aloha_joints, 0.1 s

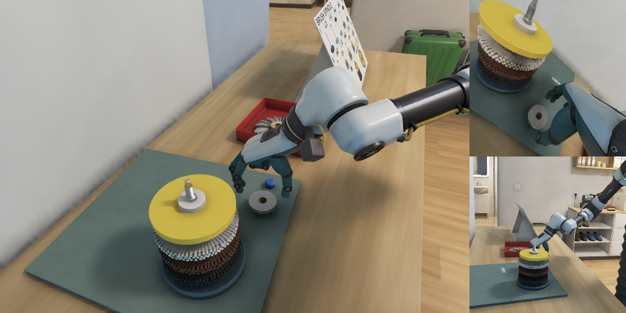R joints -13 39 98 13 -55 46, 386 -483 843, 0 0 -100, 86 -52 0, 73, tips 15 3 124, 23 90 126, 6 91 125, -10 40 66, -21 39 60. Torso joints 435. Base. Camera 513 -91 1250, -15 -77 -62, -97 24 -6
[-0.225, 0.689, 1.710, 0.222, -0.951, 0.802, 0.76, 0.015, 0.003, 0.124, 0.023, 0.090, 0.126, 0.006, 0.091, 0.125, -0.010, 0.040, 0.066, -0.021, 0.039, 0.060, 0.435, 0.000, 0.000, 0.000]

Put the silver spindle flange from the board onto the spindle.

[-0.220, 0.677, 1.698, 0.215, -0.945, 0.794, 0.74, 0.015, 0.006, 0.124, 0.023, 0.089, 0.125, 0.006, 0.088, 0.125, -0.010, 0.040, 0.066, -0.021, 0.039, 0.060, 0.435, 0.000, 0.000, 0.000]
